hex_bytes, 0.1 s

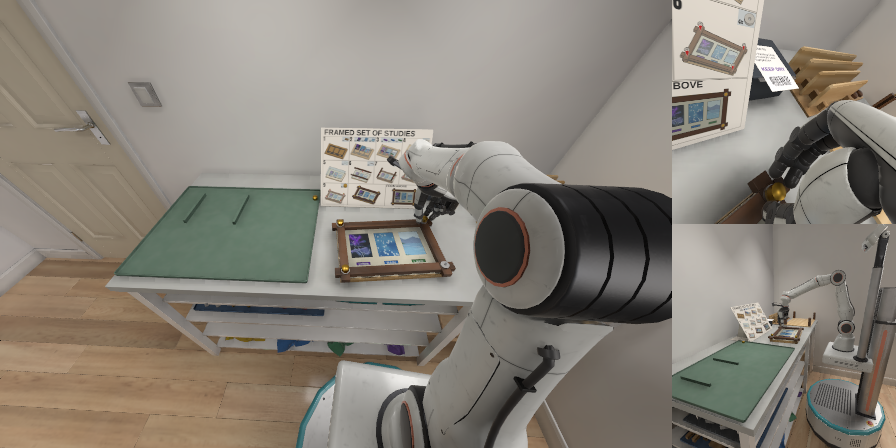R 314 539 576, 0 100 -2, 87 1 50, 26, tips 22 43 177, 34 90 178, 9 90 178, -14 57 93, -30 56 85. Base. Camera 609, 0 71 71, 100 0 0

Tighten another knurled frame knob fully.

7FC7FA7FE7FE7FA6ABCE3800800800800800800800800800800800800800800800800800800
